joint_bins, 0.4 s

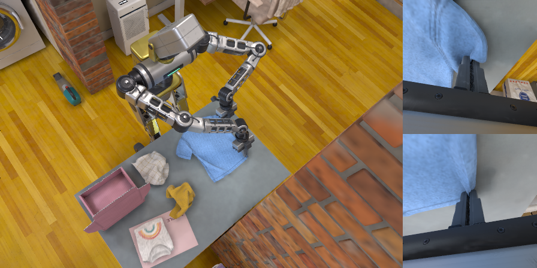R joints 78 -18 -98 38 62 -66 67, 584 111 17, 45 -1 -89, 4 100 1, 3. L joints 79 51 -102 128 54 -75 81, 380 167 16, 30 -1 -95, 4 100 0, 3. Torso joints 427. Base. Camera 803 -556 1546, -27 33 -90, 65 76 8

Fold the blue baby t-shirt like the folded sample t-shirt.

130 132 130 134 129 127 129 1 133 127 128 130 132 126 130 5 128 128 128 128
